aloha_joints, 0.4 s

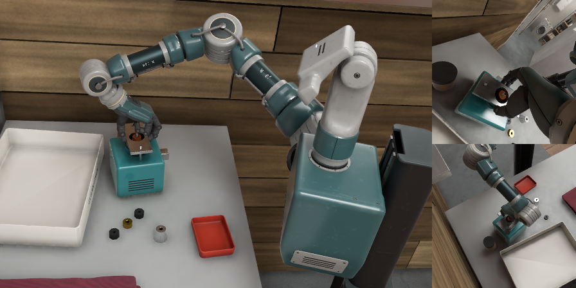R joints 116 34 -130 78 -60 110 3, 515 -260 155, -1 1 -100, -88 -48 1, 53, tips 15 10 124, 24 78 125, 7 78 125, -10 40 61, -21 40 55. Torso joints 622. Base. Camera 183 781 953, 9 -80 -59, -98 -19 11
[2.028, 0.590, -2.270, 1.353, -1.051, 1.916, 0.047, 0.55, 0.015, 0.010, 0.124, 0.024, 0.078, 0.125, 0.007, 0.078, 0.125, -0.010, 0.040, 0.061, -0.021, 0.040, 0.055, 0.622, 0.000, 0.000, 0.000]

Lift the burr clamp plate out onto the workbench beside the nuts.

[2.089, 0.577, -2.249, 1.324, -0.998, 1.997, 0.069, 0.40, 0.016, 0.032, 0.121, 0.023, 0.066, 0.123, 0.006, 0.067, 0.122, -0.010, 0.041, 0.057, -0.021, 0.041, 0.053, 0.623, 0.000, 0.000, 0.000]
